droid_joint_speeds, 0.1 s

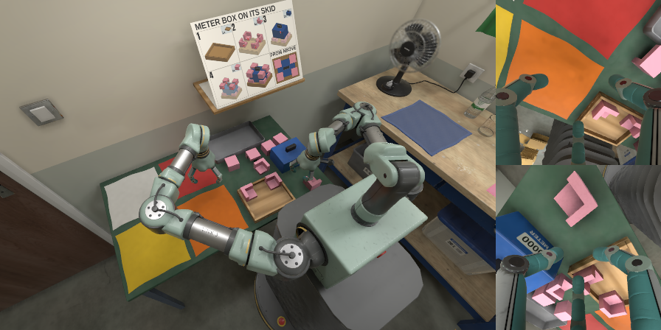R joints 85 34 -83 140 124 -122 36, 354 -121 122, 15 -1 -99, -36 93 -6, 46, tips 0 -31 147, 27 15 147, -27 15 147. L joints 97 47 -88 98 -124 118 -19, 508 265 179, 0 0 -100, 86 -51 0, 89, tips 0 53 146, 46 -26 147, -45 -26 147. Torso joints 327. Base. Camera -45 387 993, 51 -29 -81, -50 -87 0

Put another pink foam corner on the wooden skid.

[-0.10, 0.17, -0.04, -0.01, 0.00, 0.13, 0.28, 0.68, 0.000, 0.000, 0.000, 0.000, 0.000, 0.000, 0.000, 0.000, 0.000, 0.00, 0.00, 0.00, 0.00, 0.00, 0.00, 0.00, 0.37, 0.000, 0.000, 0.000, 0.000, 0.000, 0.000, 0.000, 0.000, 0.000, 0.002, 0.000, 0.000, 0.00]
